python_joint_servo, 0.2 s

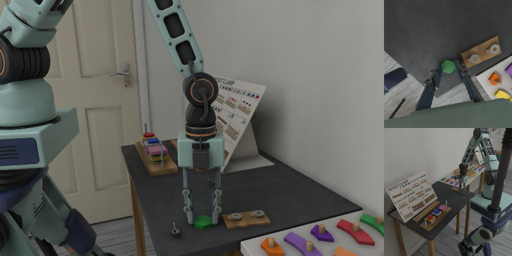R joints 28 42 12 118 -21 22 -80, 427 -128 27, 0 0 -100, 99 -15 0, 39. Torso joints 380. Base. Camera 355 -714 386, 9 96 -26, 99 -10 -3
arm.servo_j([0.484, 0.731, 0.201, 2.065, -0.370, 0.379, -1.404])
arm.gripper.move(0.039)
torso.move(0.380)
base.move(0.000, 0.000, 0.000)

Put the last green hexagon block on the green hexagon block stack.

arm.servo_j([0.492, 0.705, 0.213, 2.073, -0.363, 0.397, -1.408])
arm.gripper.move(0.033)
